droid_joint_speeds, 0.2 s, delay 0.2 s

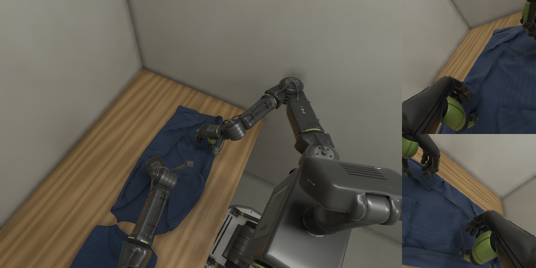R joints 82 57 -90 132 45 -79 78, 431 -186 105, 0 -1 -100, 100 1 0, 32, tips 15 23 125, 21 70 125, 4 71 126, -13 71 122, -28 73 109. L joints 85 30 -95 103 53 -61 56, 517 28 89, 1 1 -100, -89 45 0, 31, tips 15 -24 124, 21 -70 125, 4 -70 125, -12 -71 121, -28 -73 109. Torso joints 366. Base. Camera 240 235 984, 23 -44 -87, -84 -54 5

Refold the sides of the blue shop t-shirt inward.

[0.00, 0.00, 0.00, 0.00, 0.00, 0.00, 0.00, 0.66, 0.000, 0.000, 0.000, 0.000, 0.000, 0.000, 0.000, 0.000, 0.000, 0.000, 0.000, 0.000, 0.000, 0.000, 0.000, -0.03, 0.03, -0.03, 0.13, 0.12, 0.19, -0.40, 0.67, 0.000, 0.000, 0.000, 0.000, 0.000, 0.000, 0.000, 0.000, 0.000, 0.000, 0.000, 0.000, 0.000, 0.000, 0.000, 0.000, 0.000, 0.000, 0.00]
